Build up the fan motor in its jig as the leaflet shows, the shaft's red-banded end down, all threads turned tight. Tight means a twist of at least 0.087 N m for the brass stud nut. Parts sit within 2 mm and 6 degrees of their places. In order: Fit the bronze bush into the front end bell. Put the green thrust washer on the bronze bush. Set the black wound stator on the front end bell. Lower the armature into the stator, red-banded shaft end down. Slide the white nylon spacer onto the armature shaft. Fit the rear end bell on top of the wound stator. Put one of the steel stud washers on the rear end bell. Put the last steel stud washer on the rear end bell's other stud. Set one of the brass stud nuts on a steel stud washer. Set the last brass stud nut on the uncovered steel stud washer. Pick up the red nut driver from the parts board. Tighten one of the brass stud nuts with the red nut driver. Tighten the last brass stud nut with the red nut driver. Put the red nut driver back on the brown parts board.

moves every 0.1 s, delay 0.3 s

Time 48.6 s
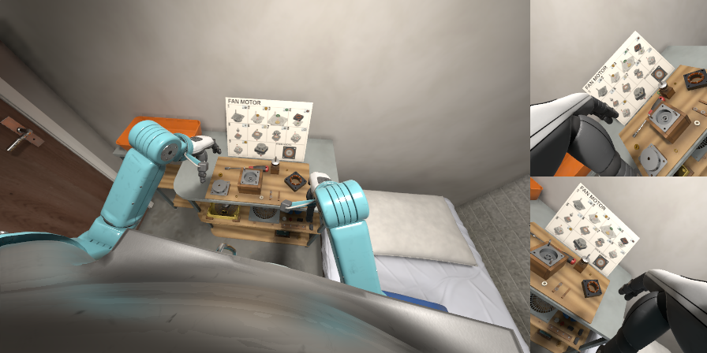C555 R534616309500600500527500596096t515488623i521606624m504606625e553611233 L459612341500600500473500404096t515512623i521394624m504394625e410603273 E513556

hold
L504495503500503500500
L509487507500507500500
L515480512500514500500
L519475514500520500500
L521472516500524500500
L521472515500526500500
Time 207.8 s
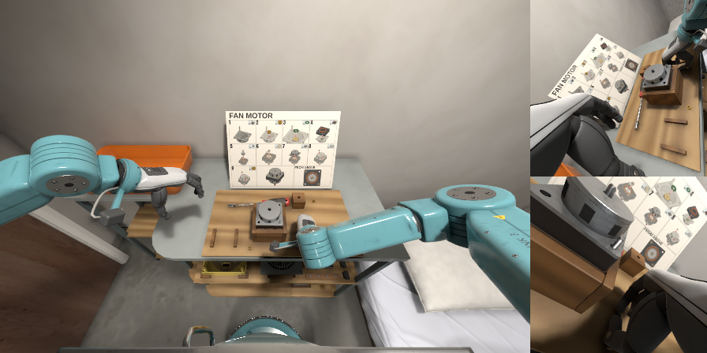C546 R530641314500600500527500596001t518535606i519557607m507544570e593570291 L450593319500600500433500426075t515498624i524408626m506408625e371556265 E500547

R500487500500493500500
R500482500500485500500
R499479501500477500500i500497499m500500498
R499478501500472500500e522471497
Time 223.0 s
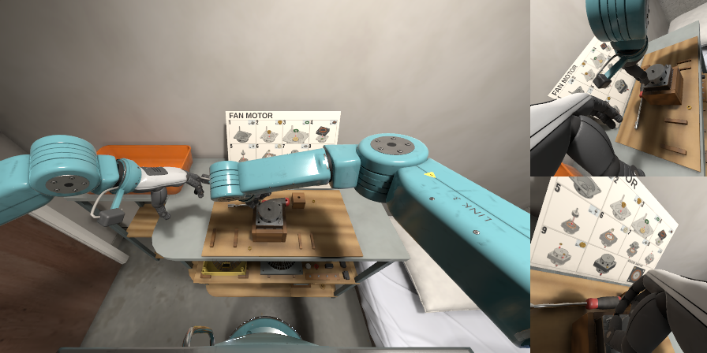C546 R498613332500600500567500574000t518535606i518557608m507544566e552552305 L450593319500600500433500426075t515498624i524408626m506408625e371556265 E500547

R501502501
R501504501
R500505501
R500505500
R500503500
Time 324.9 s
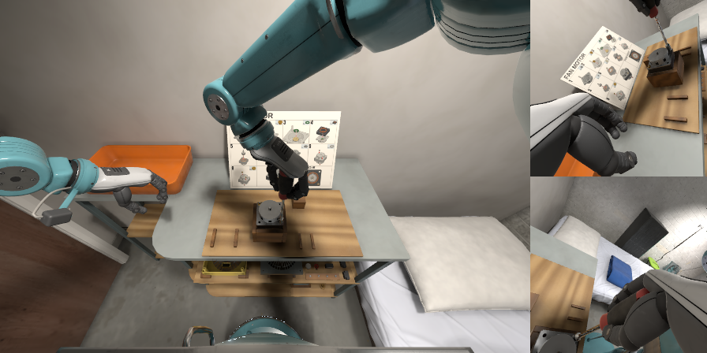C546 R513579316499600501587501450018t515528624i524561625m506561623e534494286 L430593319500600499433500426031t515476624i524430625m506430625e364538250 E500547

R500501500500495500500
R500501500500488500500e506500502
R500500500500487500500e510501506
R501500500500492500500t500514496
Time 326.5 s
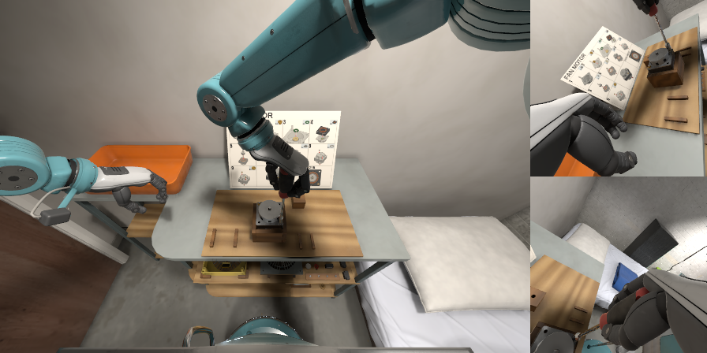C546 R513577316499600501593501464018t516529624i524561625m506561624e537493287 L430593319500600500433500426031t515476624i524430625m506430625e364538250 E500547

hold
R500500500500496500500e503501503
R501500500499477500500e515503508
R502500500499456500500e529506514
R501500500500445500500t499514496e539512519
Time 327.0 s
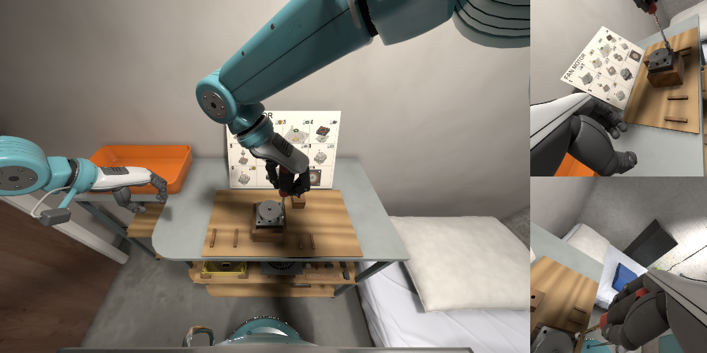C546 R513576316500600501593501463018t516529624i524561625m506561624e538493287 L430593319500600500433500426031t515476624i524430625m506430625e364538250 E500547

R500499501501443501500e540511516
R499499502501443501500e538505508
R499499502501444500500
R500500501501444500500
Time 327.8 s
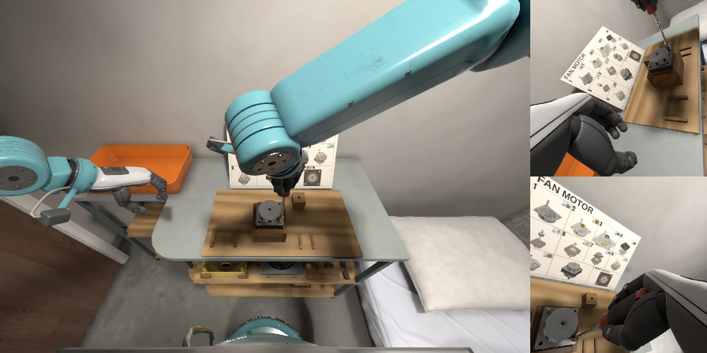C546 R513576316499600500555500583018t515529624i524561625m506562624e565497293 L430593319500600500433500426031t515476624i524430625m506430625e364538250 E500547

R500500500500444500500
R500500501500450500500
R500500502500457501500e525514492
R500500502500461501500t502514496
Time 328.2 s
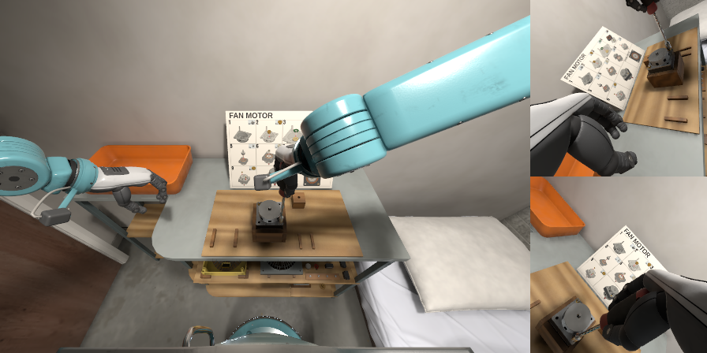C546 R513577316500600499476501597018t515529624i524561625m506562624e588501289 L430593319500600500433500426031t515476624i524430625m506430625e364538250 E500547

R500500501500462501500
R499499501500463500500e510533509
R499499501500462500500e507548515
R500501500500456500500e498556519
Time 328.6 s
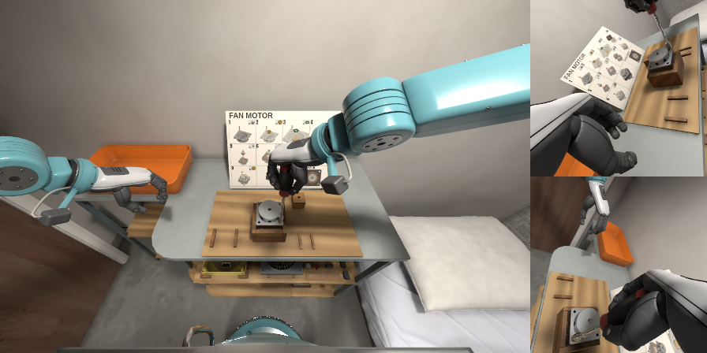C546 R513577316500600499421501561018t515529624i524561625m506562624e600507285 L430593319500600500433500426031t515476624i524430625m506430625e364538250 E500547

R500501500501451500500e487550520
R500500499501446500500
R499500499500445500500
R499500499500452500500
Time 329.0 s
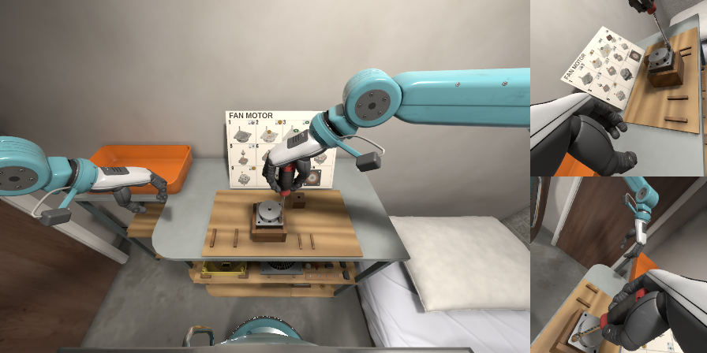C546 R513576317500600499400501509018t515529624i524561625m506562624e603525290 L430593319500600500433500426031t515476624i524430625m506430625e364538250 E500547

R499500500500464500500e471502512
R500499500501479500500
R500499500
hold
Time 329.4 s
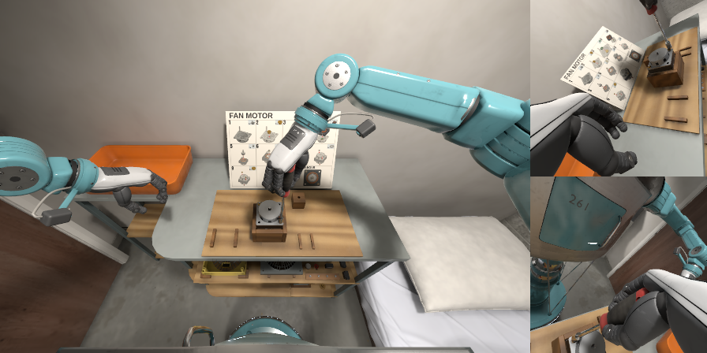C546 R513577316500600499421500439018t515529624i524561625m506562624e590536299 L430593319500600500433500426031t515476624i524430625m506430625e364538250 E500547

hold
R500501500
R500504501
R500505501500508500500
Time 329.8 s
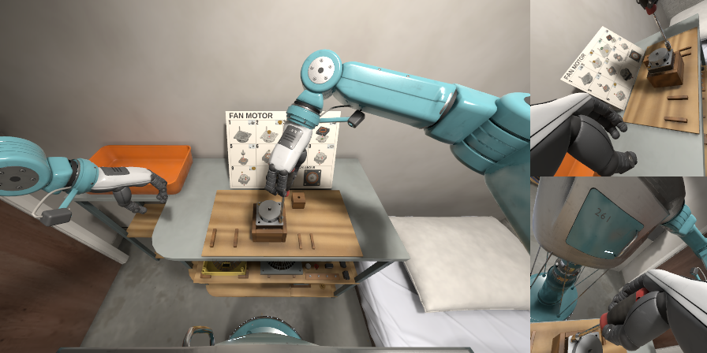C546 R513577316500600500433500425018t515529624i524561625m506562624e586535301 L430593319500600500433500426031t515476624i524430625m506430625e364538250 E500547

R500505501500528499500
R502504501500545499500
R503503501500553500500
R502503501500554500500
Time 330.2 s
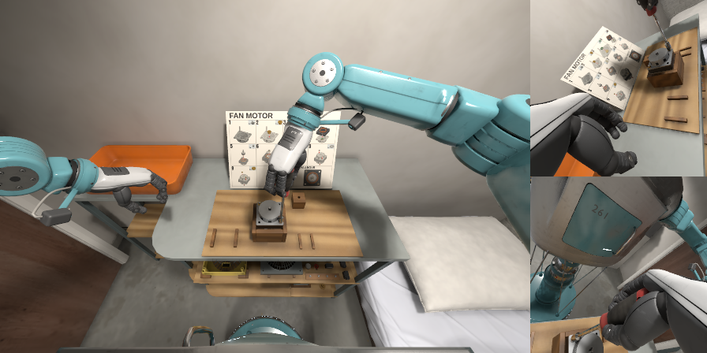C546 R512578317500600500427500432018t515529624i524561625m506562623e587536301 L430593319500600500433500426031t515476624i524430625m506430625e364538250 E500547

R502502500500554500500
R502502499500554500500
R502502499500554501500
R501503499500554501500
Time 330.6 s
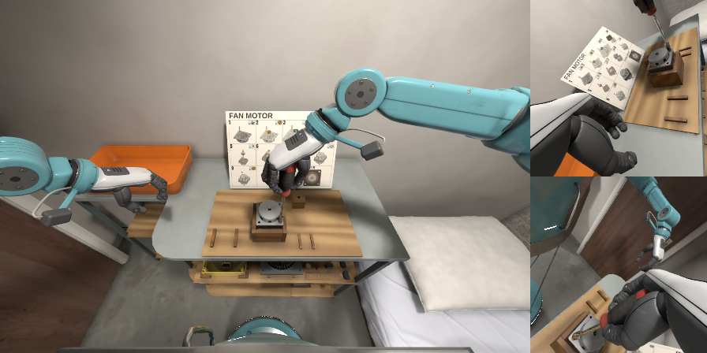C546 R513578317501600499400501500018t515529624i524561625m506562623e601533293 L430593319500600500433500426031t515476624i524430625m506430625e364538250 E500547

R500503499500554500500
R500502499500555500500
R500502499500555500500
R500502499500554500500
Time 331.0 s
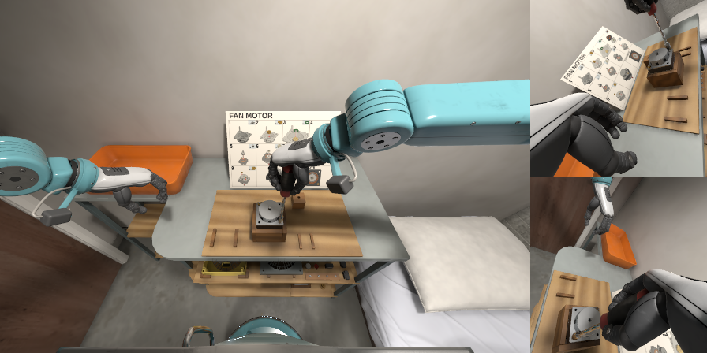C546 R513578317500600499428501570018t515529624i524561625m506562623e604525289 L430593320500600500433500426031t515476624i524430625m506430625e364538250 E500547

R500502499500554500500
R500502499500555499500
R500502498500555499500
R499502498500554499500
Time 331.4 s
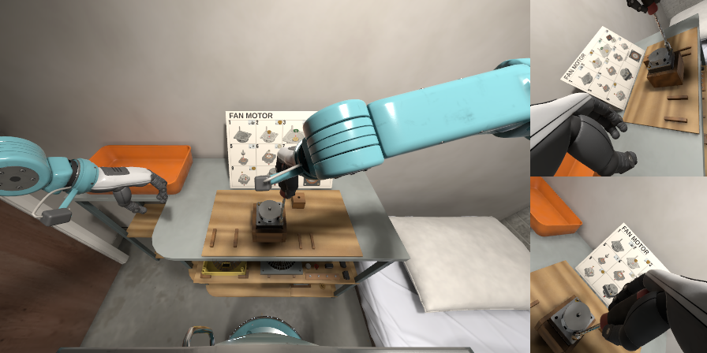C546 R514578316499600499498501600018t515529624i524561625m506562623e590520297 L430593319500600500433500426031t515476624i524430625m506430625e364538250 E500547

R499502499500554499500
R499502499500554499500
R499502499500554499500
R498504497499553498500
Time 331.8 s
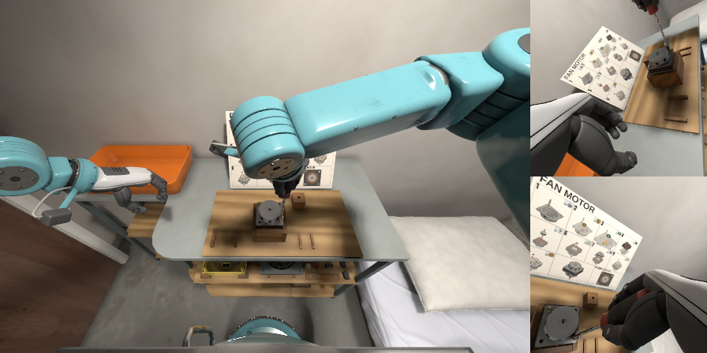C546 R513578316499600500569501572018t515529624i524561625m506562623e570520303 L430593319500600500433500426031t515476624i524430625m506430625e364538250 E500547

R499503498499554499500
R500501501501556500500
R499500504502549500500
R499500504501528500500
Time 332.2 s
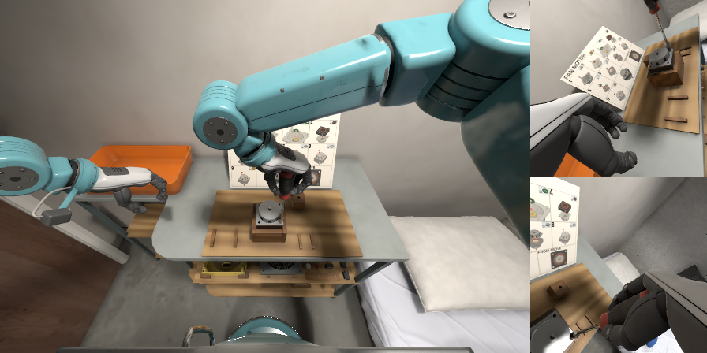C546 R513578315501600499600499504018t515529624i524561624m506561623e554512301 L430593319500600500433500426031t515476624i524430625m506430625e364538250 E500547

R500500502501510500500t503515496i499495499
R500501500
hold
Re497499497
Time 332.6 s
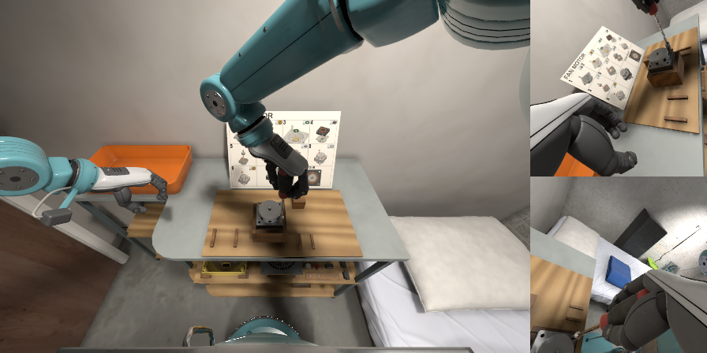C546 R513578316500600500587500451018t515529624i524561625m506561623e535494286 L430593319500600499433500426031t515476624i524430625m506430625e364538250 E500547

R500499501500500500500
R501498501500500501500
R502497501499493501500e509498503
R503498500499472500500e519499508
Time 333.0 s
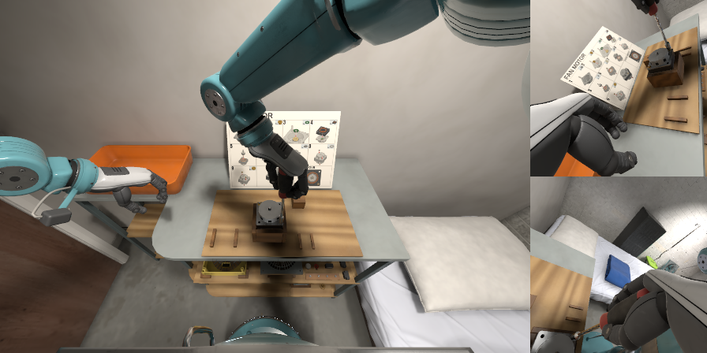C546 R513578316500600500587500450018t516529624i524562625m506562624e533493285 L430593319500600500433500426031t515476624i524430625m506430625e364538250 E500547

R502500500500453500500e530501513
R501500501500444500500e538506517
R500499501500443500500e543514521
R500499502501444501500e543513517
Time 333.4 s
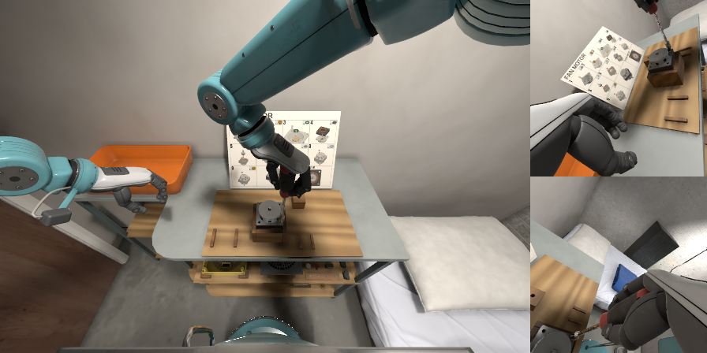C546 R513577316499600499597500475018t516529624i524562625m506562624e537493287 L430593319500600500433500426031t515476624i524430625m506430625e364538250 E500547

R499499503501444501500
R499500501500443500500
R499500501500443500500t500514496i498493498
R500499501500444501500e550501494
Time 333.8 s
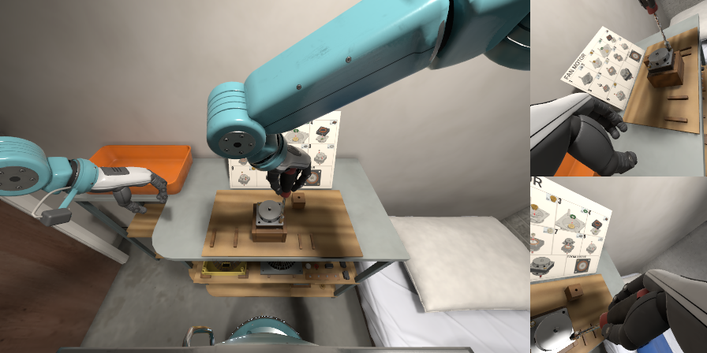C546 R513577316499600499584501554018t516529624i524562625m506562624e554497293 L430593319500600500433500426031t515476624i524430625m506430625e364538250 E500547

R501499501500444501500
R500500500500443500500e556514492
R500500500500444500500e552515489
R500500501500449500500
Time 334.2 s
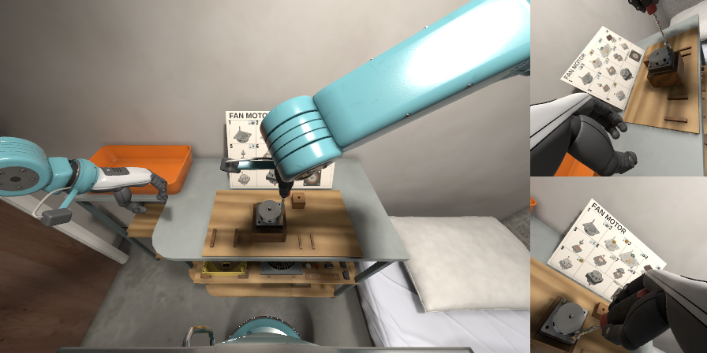C546 R513577316500600498517502599018t516529624i523562625m506562624e572497292 L430593319500600499433500426031t515476624i524430625m506430625e364538250 E500547

R500500501500453500500
R500500501500457500500
R500500501500460501500
R499499501500461501500e513527505
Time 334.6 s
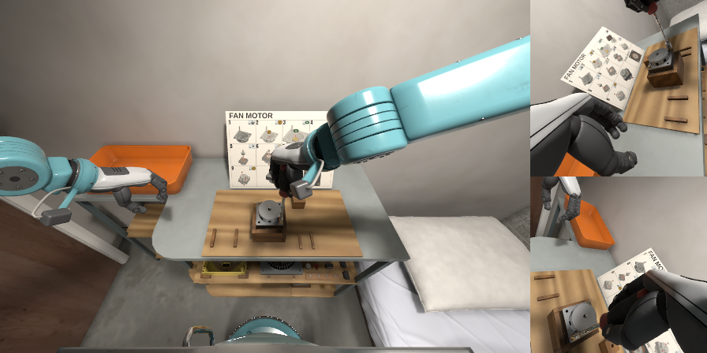C546 R513577316502600499443502582018t516529624i523562625m506562624e593502287 L430593319500600500433500426031t515476624i524430625m506430625e364538250 E500547

R499499501500460500500e511543512
R499500501500458500500e504556517
R500501500500455500500e493553519
R500501499501449500500
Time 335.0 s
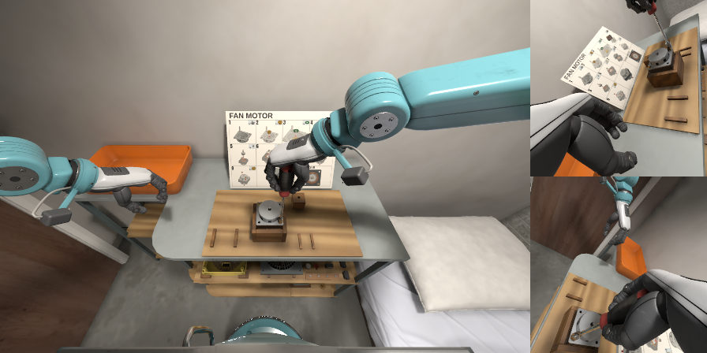C546 R513577317501600500407501537018t516529624i523562625m506562624e601511286 L430593320500600500433500426031t515476624i524430625m506430625e364538250 E500547

R500500499501445500500
R499500499500447500500
R499499500500454500500
R499500499500472500500
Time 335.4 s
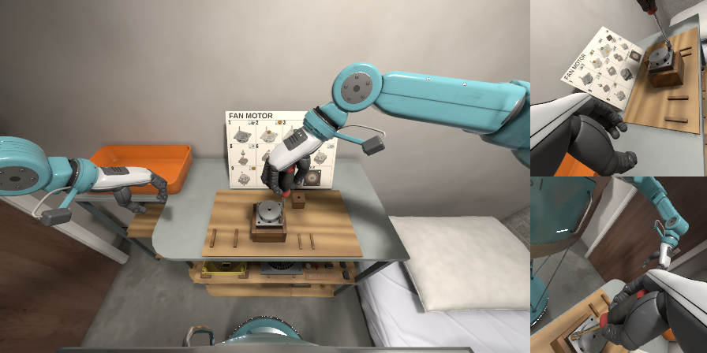C546 R513577316501600501405501469018t516529624i523562625m506562624e599531294 L430593320500600500433500426031t515476624i524430625m506430625e364538250 E500547

R500500499
Re499494500
hold
hold
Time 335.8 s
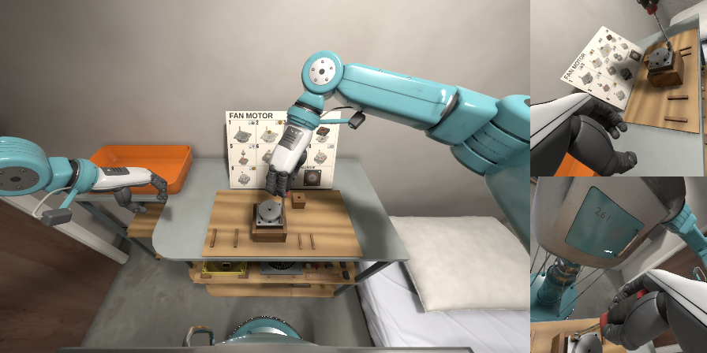C546 R513577316500600500434500425018t516529624i523562625m506562624e587536301 L430593319500600499433500426031t515476624i524430625m506430625e364538250 E500547

R499500500
R499501502
R498503503
R498504502
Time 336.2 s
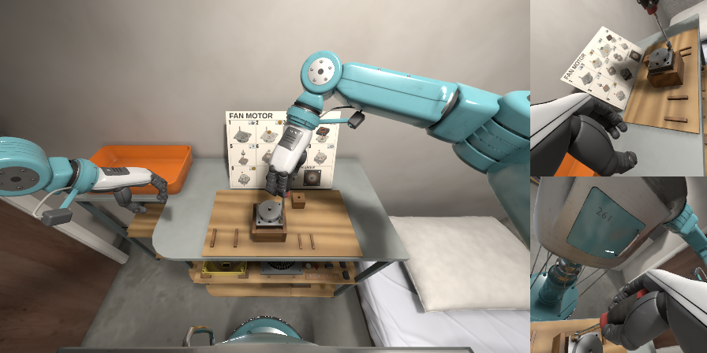C546 R513577316500600500434501425018t516529624i523562625m506562624e586535301 L430594320500600500433500426031t515476624i524430625m506430625e364538250 E500547

R499505501500505500500
R501505501501524500500
R503504502501543499500
R503503502500552500500
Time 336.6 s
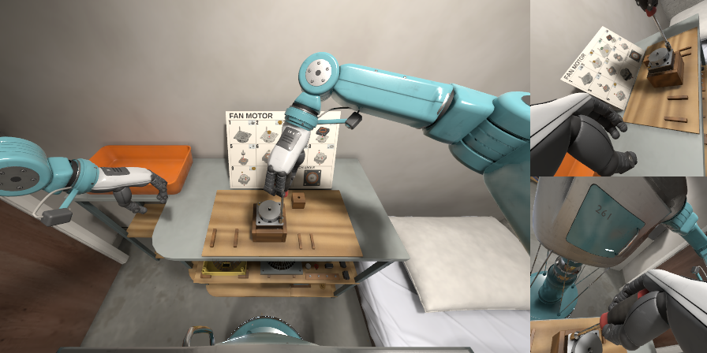C546 R512578317500600501433501426018t516529624i523562625m506562624e585535301 L430594320500600500433500426031t515476624i524430625m506430625e364538250 E500547

R503502501500554500500
R503503500500554500500
R503503499500554500500
R503502498500554501500
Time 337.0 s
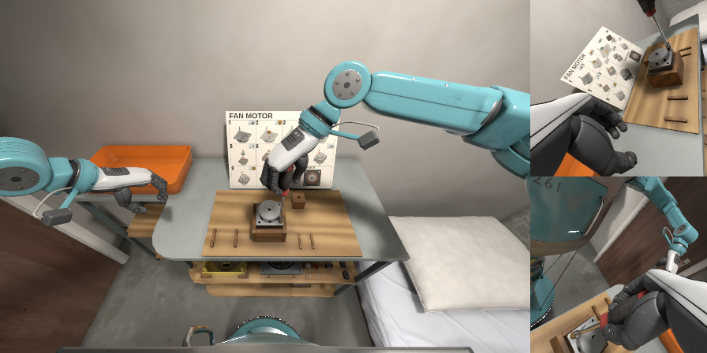C546 R512578318502600501403502477018t515529624i523562625m506562623e596534296 L430594320500600500433500426031t515476624i524430625m506430625e364538250 E500547

R502502498500554500500
R502503499500554500500
R501502499500554500500
R501502499500555500500
